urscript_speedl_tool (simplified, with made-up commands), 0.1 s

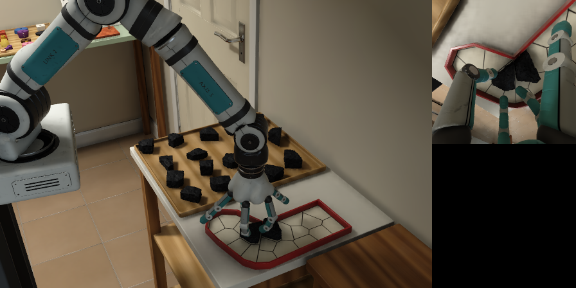R 62 797 930, 0 100 0, 31 0 -95, 50, tips 0 -34 147, 108 -36 134, 19 26 147, -20 26 147, -109 -36 133. Base. Camera 849, -2 52 85, 100 3 0

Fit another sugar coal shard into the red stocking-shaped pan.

speedl(in_tool([-0.017, -0.203, -0.062, 0.00, 0.00, -0.61]), a=5)
rq_move(157)
set_thumb([0.000, 0.000, 0.000])
set_index([0.011, -0.005, -0.011])
set_middle([0.000, 0.000, 0.000])
set_ring([0.000, 0.000, 0.000])
set_little([-0.010, -0.005, -0.010])
set_base([0.000, 0.000, 0.00])
